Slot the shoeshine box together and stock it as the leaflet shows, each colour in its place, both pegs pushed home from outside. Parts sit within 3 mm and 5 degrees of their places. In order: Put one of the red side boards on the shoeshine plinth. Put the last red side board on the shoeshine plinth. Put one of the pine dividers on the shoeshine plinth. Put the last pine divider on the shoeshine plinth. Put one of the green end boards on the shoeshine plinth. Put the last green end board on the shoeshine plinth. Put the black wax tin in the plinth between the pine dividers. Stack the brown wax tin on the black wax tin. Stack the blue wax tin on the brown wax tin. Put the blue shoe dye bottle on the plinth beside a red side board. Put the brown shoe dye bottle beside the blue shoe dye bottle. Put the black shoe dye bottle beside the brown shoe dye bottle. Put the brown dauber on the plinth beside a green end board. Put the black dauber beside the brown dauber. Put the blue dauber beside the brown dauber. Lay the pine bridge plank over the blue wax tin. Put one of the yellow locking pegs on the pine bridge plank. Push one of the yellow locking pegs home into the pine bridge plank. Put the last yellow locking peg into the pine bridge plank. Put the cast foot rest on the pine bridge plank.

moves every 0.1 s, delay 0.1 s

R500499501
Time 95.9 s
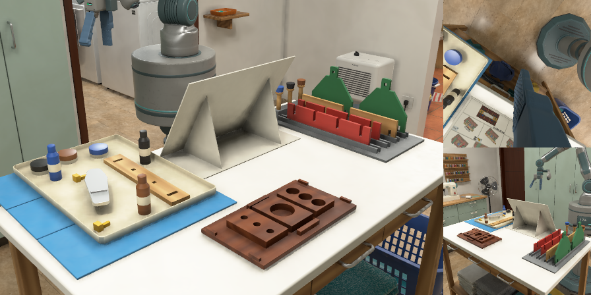C524 R409592651500600499545501589090e444485729

B501501500
B503504501
B506508502
B509512503
B512516504
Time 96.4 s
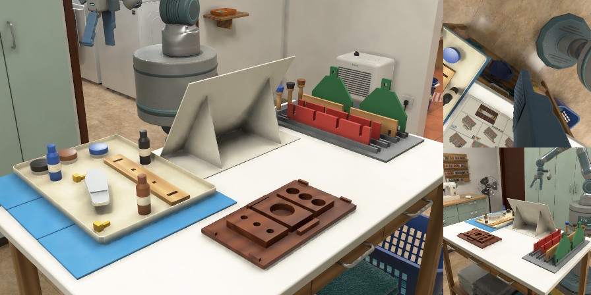C524 R413592652500600499544501590090e448485730

B516521506
B519525507
B521528507
B524531508
B526535510
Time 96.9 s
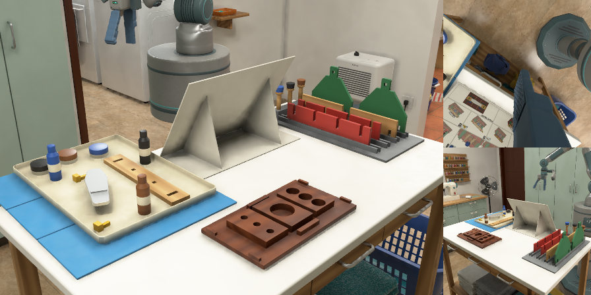C524 R430592659500600499542501591090e464485738

B529539511
B531542511
B534545511
B536548512
B537550513
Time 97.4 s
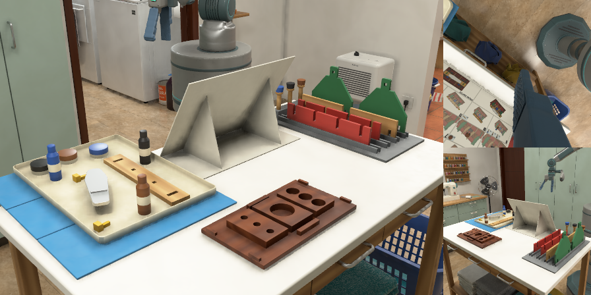C524 R460592671500600499538501592090e490485751

B539552514
B541555515
B542557515
B543558515
B544559515
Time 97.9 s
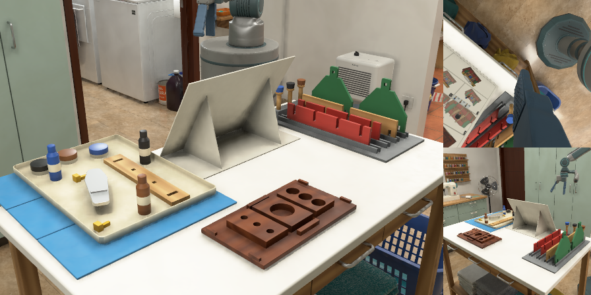C524 R498592689500600499533501594090e523485770

B544560516
B545561516
B546561516
B546562516
B545562516
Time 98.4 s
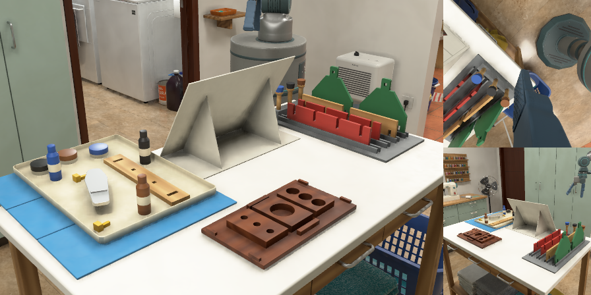C524 R538592711500600499528501596090e558485793

B545561516
B544560516
B544559516
B543557515
B542556515
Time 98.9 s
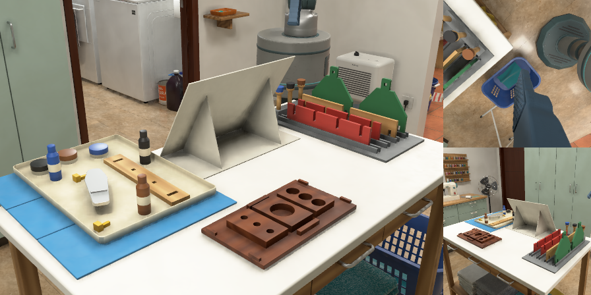C524 R576592734500600499522501598090e591485818

B540554514
B538552514
B537550513
B535548512
B533545512
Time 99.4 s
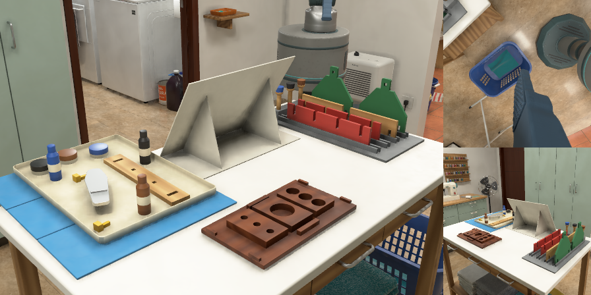C524 R607592756500600499517501599090e618485841

B531541511
B529538510
R499499501 B526535509
B524531508
B521527507
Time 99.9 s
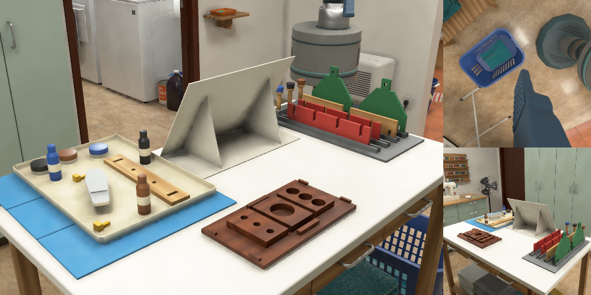C524 R629592774500600499513501599090e638485858

B518524507
B515520506
B512516504
B509512503
B506508502
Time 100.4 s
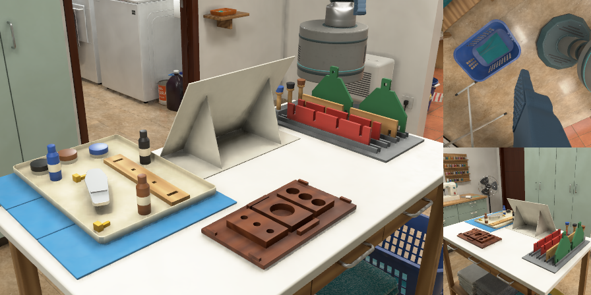C524 R641592782500600499511501599090e647485867

hold
hold
hold
hold
hold
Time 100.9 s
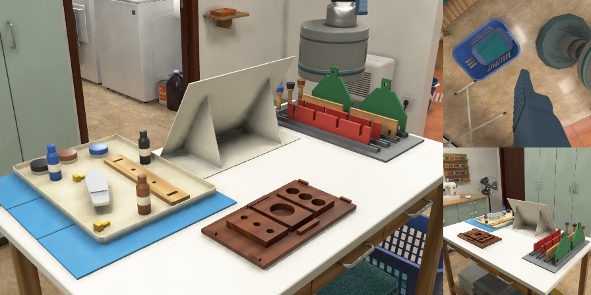C524 R641592783500600499511501599090e648485868

B500499499
B498495496
B494489492
B490482487
B486476482
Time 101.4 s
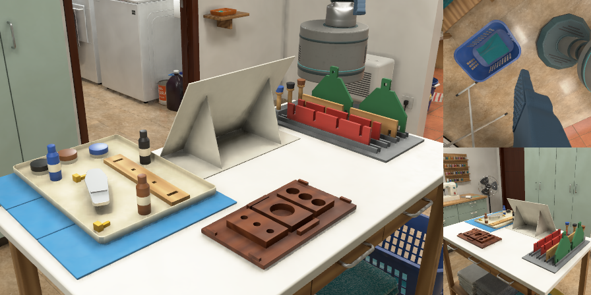C524 R636592779500600499514501599090e644485863

B483470477
B480464472
B476458468
B473454464
B471450461
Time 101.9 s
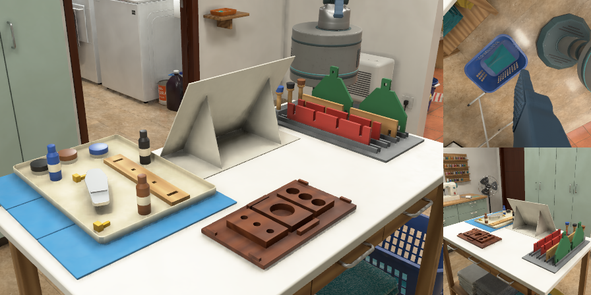C524 R609592762500600499524501597090e626485845

B469446458
B466442456
B464440454
B463438452
B463437451
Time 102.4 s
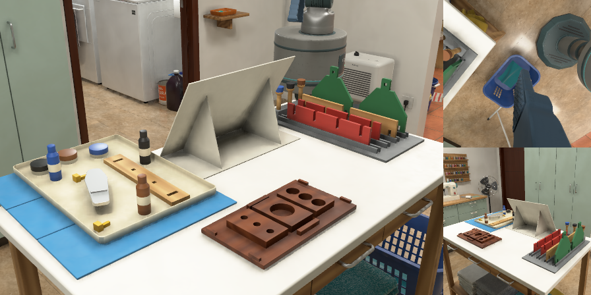C524 R564593742500600499540501592090e594485822

B463437451
B463437451
B463438452
B464439453
B466442455
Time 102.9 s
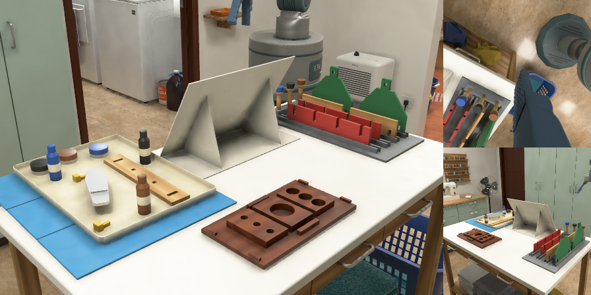C524 R512592729500600499556501583090e556485802

B468445457
B470448460
B472452463
B475457467
B478462471
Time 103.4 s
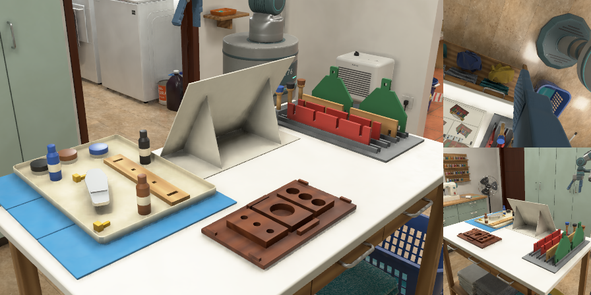C524 R469593726500600499567501574090e524485792

B482467475
B485473479
B489480484
B492486490
B496493495
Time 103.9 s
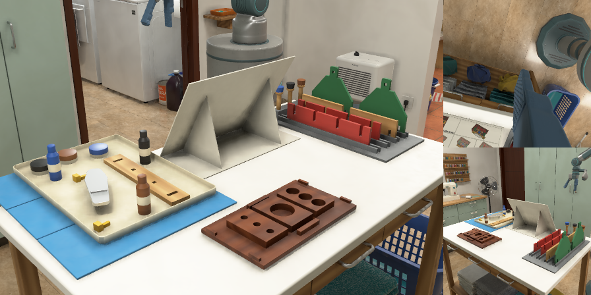C524 R448592727500600499572501569090e507485788

B499496498
B501494500
B502487501
B504480500
B505473500
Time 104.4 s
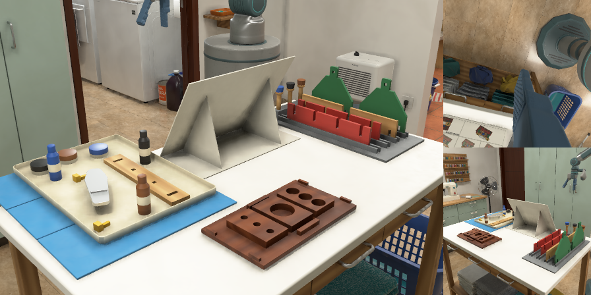C524 R444592723500600499572501569090e503485783

B505467500
B506461500
B507455500
B508449500
B509445500
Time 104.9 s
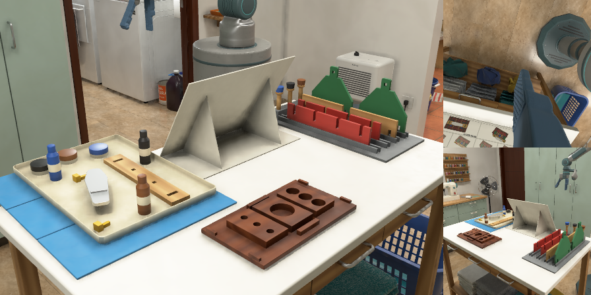C524 R431592705500600499572501569090e490485766

B509440499
B510436499
B511433500
B511431500
B511429500
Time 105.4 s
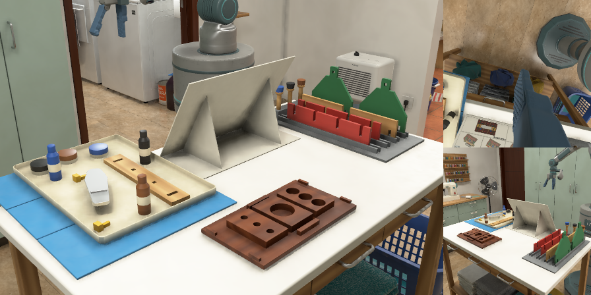C524 R407592674500600499572501569090e469485738

B511428500
B511427500
B511426499
B512427499
B512429500
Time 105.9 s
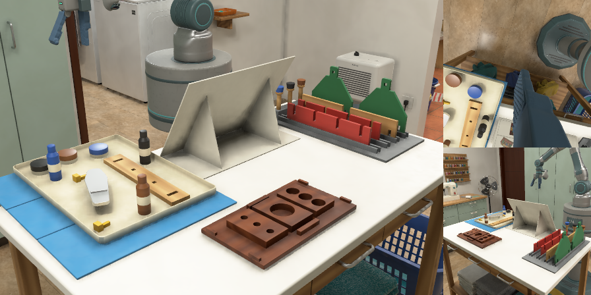C524 R385592646500600499572501569090e445485707

B511431500
B510433500
B510436500
B509440500
B509445500
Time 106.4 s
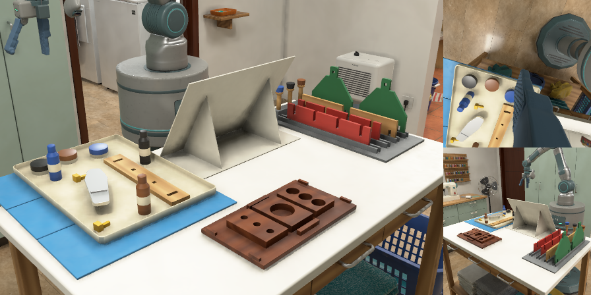C524 R362593616500600499572501569090e423485679

B508449500
B507454500
B506460500
B505467499
B504473499
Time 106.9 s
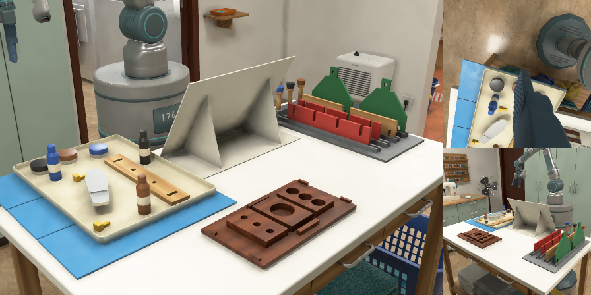C524 R349593600500600500573501569090e409485661

B503479500
B503486500
B502493500
hold
hold
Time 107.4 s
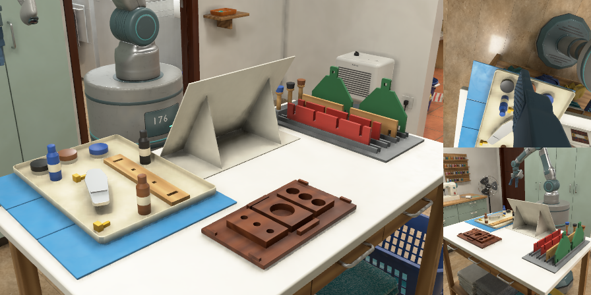C524 R346592594500600499573501569090e405485655

hold
hold
hold
hold
R503499502500500500460
